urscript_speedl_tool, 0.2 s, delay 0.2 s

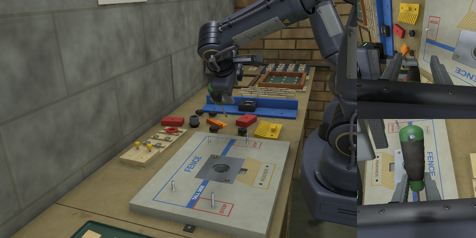R 106 296 947, -27 74 -62, -91 0 41, 25. L 137 255 879, 29 71 64, -29 70 -65, 50. Base. Camera 503, -2 35 94, 100 6 0

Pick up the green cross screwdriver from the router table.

speedl(in_tool([0.000, 0.000, 0.000, 0.00, 0.00, 0.00]), a=5) # right
rq_move(255) # right
speedl(in_tool([-0.095, -0.002, 0.046, 0.00, 0.00, 0.00]), a=5) # left
rq_move(140) # left
set_base([0.000, 0.000, 0.00])
